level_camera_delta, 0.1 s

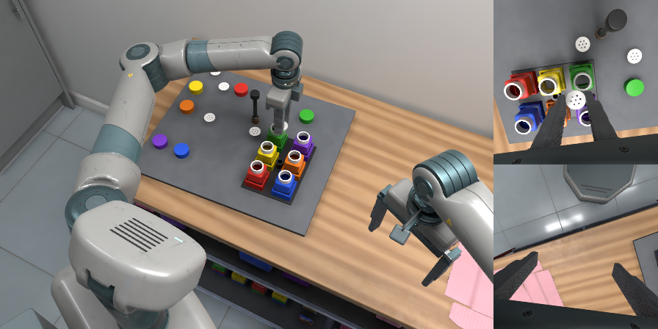R 274 860 373, 0 100 0, -59 0 81, 128. L 71 1020 814, 0 100 -1, 40 1 91, 33. Base. Camera 1958, -2 83 56, 100 2 0

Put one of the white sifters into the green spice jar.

R500500500 L488512522501500500496 B500500500
